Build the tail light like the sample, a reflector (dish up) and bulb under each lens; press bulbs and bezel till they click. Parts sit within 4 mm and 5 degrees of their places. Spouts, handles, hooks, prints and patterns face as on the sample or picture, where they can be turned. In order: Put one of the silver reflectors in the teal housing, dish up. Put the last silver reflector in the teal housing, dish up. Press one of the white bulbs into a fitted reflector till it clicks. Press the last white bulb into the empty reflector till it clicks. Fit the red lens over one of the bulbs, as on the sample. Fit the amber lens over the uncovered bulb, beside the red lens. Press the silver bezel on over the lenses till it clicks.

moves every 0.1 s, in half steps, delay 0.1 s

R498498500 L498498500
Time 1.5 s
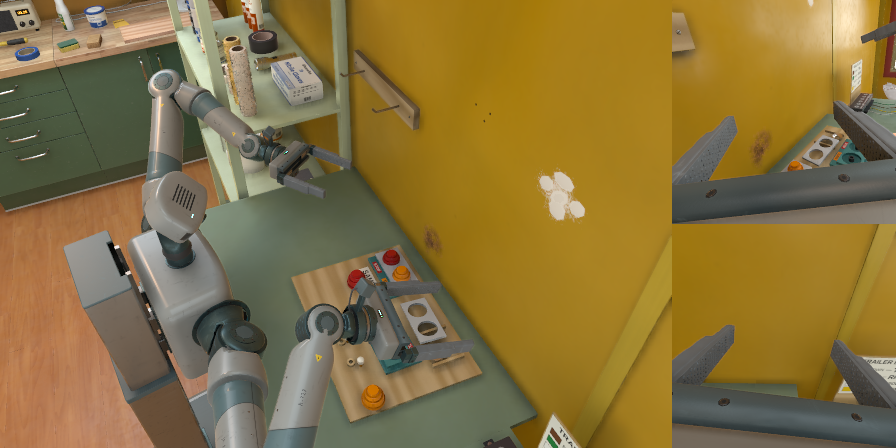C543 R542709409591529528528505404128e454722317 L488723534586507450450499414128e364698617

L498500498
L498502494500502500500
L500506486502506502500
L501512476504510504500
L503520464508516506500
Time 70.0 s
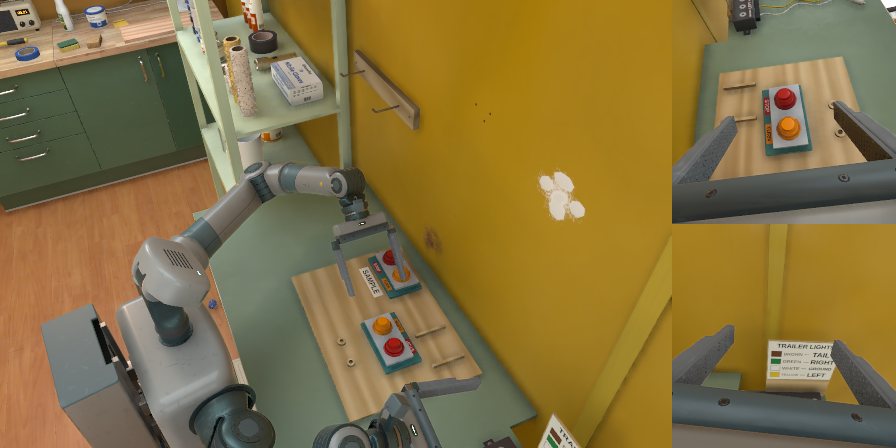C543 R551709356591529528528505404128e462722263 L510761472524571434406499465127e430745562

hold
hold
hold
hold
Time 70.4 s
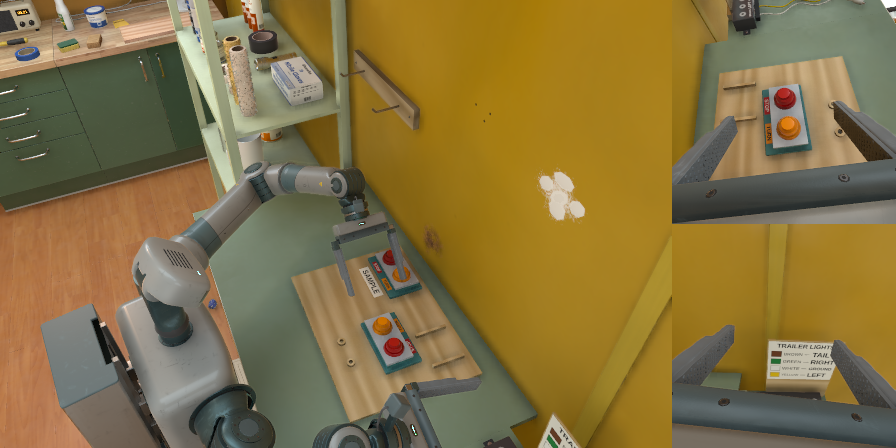C543 R551709356591529528528505404128e462722263 L510761472524571434406499465127e430745562

hold
hold
hold
hold
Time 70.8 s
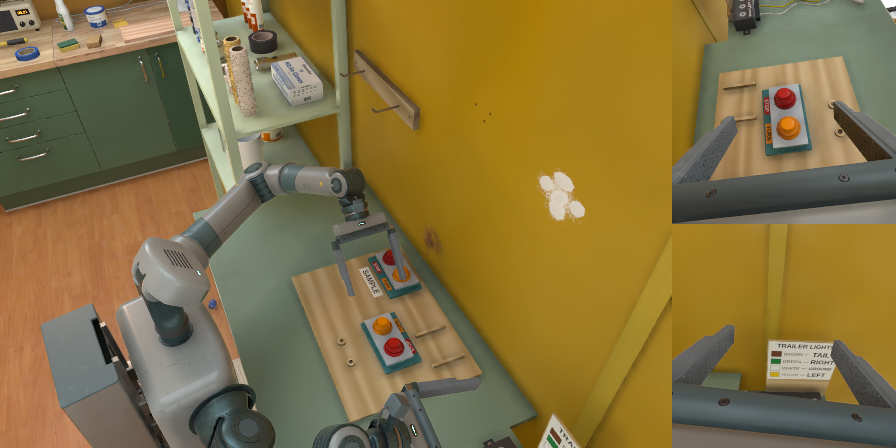C543 R551709356591529528528505404128e462722263 L510761472524571434406499465127e430745562

done
